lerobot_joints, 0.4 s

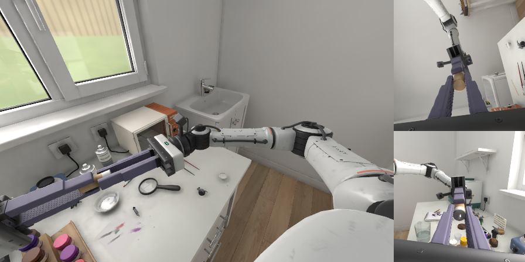R joints 63 55 -75 108 -14 39 -86, 429 -5 316, 0 100 0, 99 0 -13, 23. L joints 87 58 -105 107 12 42 150, 429 25 316, 1 -100 0, 9 0 -100, 22. Torso joints 333. Base. Head -35 34. Camera 143 -51 580, 68 -47 -56, -57 -82 0
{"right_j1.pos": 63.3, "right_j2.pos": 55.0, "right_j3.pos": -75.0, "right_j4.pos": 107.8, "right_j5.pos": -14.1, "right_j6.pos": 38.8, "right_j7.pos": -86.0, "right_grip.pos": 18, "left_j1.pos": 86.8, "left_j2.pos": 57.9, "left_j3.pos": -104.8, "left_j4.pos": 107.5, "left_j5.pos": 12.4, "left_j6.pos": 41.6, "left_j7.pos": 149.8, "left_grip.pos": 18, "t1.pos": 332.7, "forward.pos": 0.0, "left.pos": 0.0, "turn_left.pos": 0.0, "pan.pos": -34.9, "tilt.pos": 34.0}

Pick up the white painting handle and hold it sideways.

{"right_j1.pos": 63.3, "right_j2.pos": 54.7, "right_j3.pos": -74.9, "right_j4.pos": 107.7, "right_j5.pos": -14.0, "right_j6.pos": 38.7, "right_j7.pos": -86.0, "right_grip.pos": 0, "left_j1.pos": 87.0, "left_j2.pos": 58.1, "left_j3.pos": -105.0, "left_j4.pos": 107.6, "left_j5.pos": 12.1, "left_j6.pos": 41.5, "left_j7.pos": 150.0, "left_grip.pos": 0, "t1.pos": 332.7, "forward.pos": 0.0, "left.pos": 0.0, "turn_left.pos": -2.8, "pan.pos": -34.9, "tilt.pos": 34.0}
